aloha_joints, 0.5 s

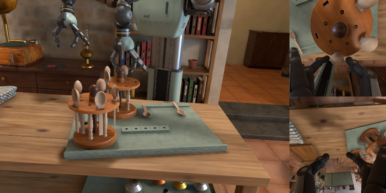R joints 128 70 -122 124 -63 1 30, 521 -297 281, 38 20 -90, -41 91 3, 44, tips 0 -32 144, 23 103 129, 0 30 147, -23 103 129. L joints 113 5 -117 99 -65 19 -72, 479 -4 196, -1 5 -100, 26 -96 -5, 42, tips 0 30 145, 23 -99 132, 0 -29 147, -23 -95 136. Torso joints 822. Base. Camera 1376 484 451, -86 -36 -35, -41 91 6
[1.968, 0.079, -2.040, 1.732, -1.132, 0.334, -1.257, 0.33, 0.000, 0.030, 0.145, 0.023, -0.099, 0.132, 0.000, -0.029, 0.147, -0.023, -0.095, 0.136, 2.236, 1.221, -2.131, 2.172, -1.104, 0.022, 0.522, 0.35, 0.000, -0.032, 0.144, 0.023, 0.103, 0.129, 0.000, 0.030, 0.147, -0.023, 0.103, 0.129, 0.822, 0.000, 0.000, 0.000]

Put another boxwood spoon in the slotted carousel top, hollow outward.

[2.042, 0.256, -2.024, 1.765, -1.149, 0.499, -1.319, 0.30, 0.000, 0.027, 0.145, 0.023, -0.102, 0.130, 0.000, -0.025, 0.147, -0.023, -0.103, 0.129, 2.235, 1.215, -2.130, 2.169, -1.103, 0.022, 0.526, 0.35, 0.000, -0.032, 0.144, 0.023, 0.103, 0.129, 0.000, 0.030, 0.147, -0.023, 0.103, 0.129, 0.822, 0.000, 0.000, 0.000]
